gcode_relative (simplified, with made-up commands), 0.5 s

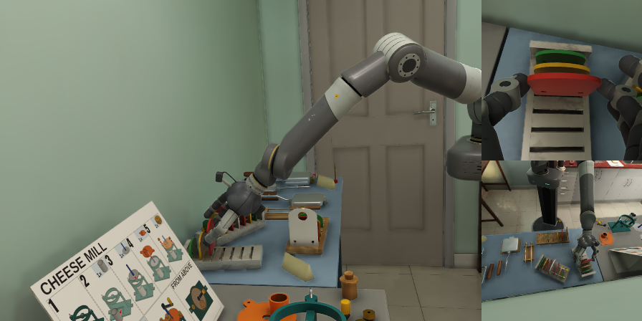R 705 529 942, 67 27 -69, 45 -89 9, 78, tips 0 -49 176, 30 73 178, 0 52 178, -30 73 178. Base. Camera -89 1503 1395, 56 -80 -20, -83 -56 -8

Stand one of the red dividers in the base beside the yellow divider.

G91 G1 X-0.1 Y0.3 Z-4.8 A0.0 B-0.3 C-0.2 S63.0
